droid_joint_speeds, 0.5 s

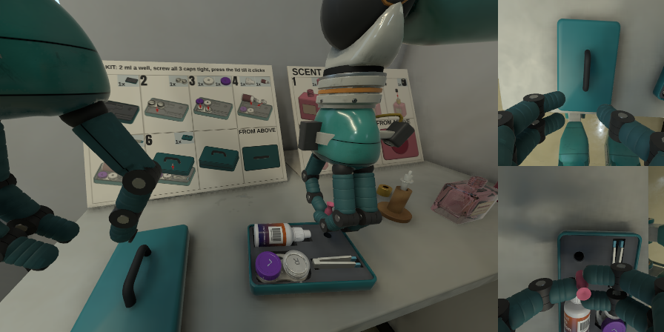R joints 79 65 -68 130 84 -86 -91, 340 -168 51, -8 1 -100, -99 12 8, 2, tips 0 -10 129, 12 10 131, -12 7 130. L joints 146 44 -125 132 -72 41 4, 316 76 117, 0 1 -100, -1 -100 -1, 30, tips 0 24 146, 12 -23 147, -12 -23 147. Torso joints 446. Base. Head -14 26. Camera 194 -23 217, 87 -22 -44, -25 -97 0

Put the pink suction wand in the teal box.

[-0.10, 0.01, -0.06, -0.03, -0.10, 0.05, -0.06, 1.00, 0.000, 0.000, 0.000, 0.000, 0.000, 0.000, 0.000, 0.000, 0.000, 0.00, 0.00, 0.00, 0.00, 0.00, 0.00, 0.00, 0.76, 0.000, 0.000, 0.000, 0.000, 0.000, 0.000, 0.000, 0.000, 0.000, 0.000, 0.000, 0.000, 0.000, 0.00, 0.00]
